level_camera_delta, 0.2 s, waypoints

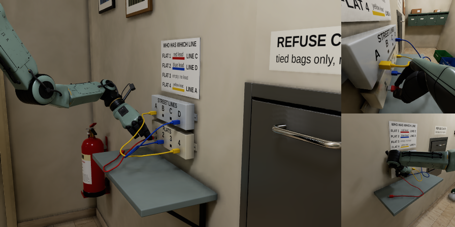R -93 329 1309, 55 81 22, 30 5 -95, 1, tips 15 42 149, 22 69 151, 8 54 75, -13 52 68. Camera 434, 0 18 98, 100 0 0

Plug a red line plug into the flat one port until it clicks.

R496499498500500500499t505514497i502486496m500500501r500500499
